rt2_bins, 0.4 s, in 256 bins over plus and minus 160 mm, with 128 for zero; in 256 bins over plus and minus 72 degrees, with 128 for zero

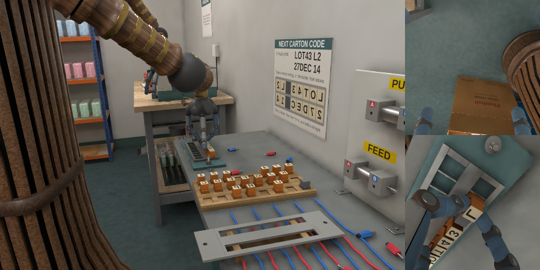R 406 397 870, 0 0 -100, 100 3 0, 15, tips 0 -18 178, 115 0 177, 0 17 178, -118 0 176. L 211 744 1023, 0 0 -100, 93 -38 0, 195, tips 0 110 179, 110 0 179, 0 -110 179, -110 0 179. Base. Camera 413 -862 1271, -1 96 -30, 100 -1 -5

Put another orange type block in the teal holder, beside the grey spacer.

0 128 128 121 128 128 128 254 128 128 128 128 128 128 128 128 128 128 128 128 128 128 128 128 128 128 0 128 128 128 128 128 128 128 128 128 128 128 128 128 128 128
